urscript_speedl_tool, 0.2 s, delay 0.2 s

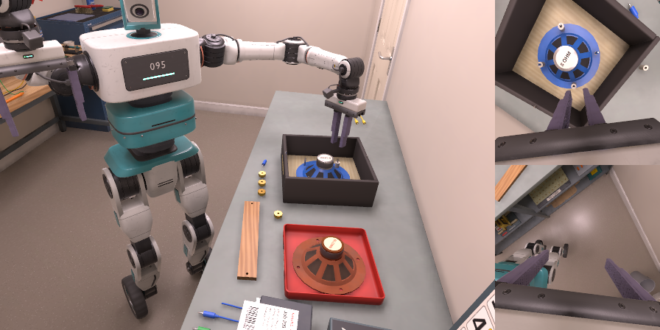R -438 356 699, 0 100 0, -82 0 -58, 128. L 328 597 1054, 1 100 -1, -63 1 78, 26. Base. Camera 717, 1 55 83, 100 -2 0

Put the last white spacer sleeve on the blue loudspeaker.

speedl(in_tool([0.000, 0.000, 0.000, 0.00, 0.00, 0.00]), a=5) # right
rq_move(0) # right
speedl(in_tool([0.068, 0.259, -0.008, 0.01, 0.03, 0.77]), a=5) # left
rq_move(203) # left
set_base([0.000, 0.000, 0.00])
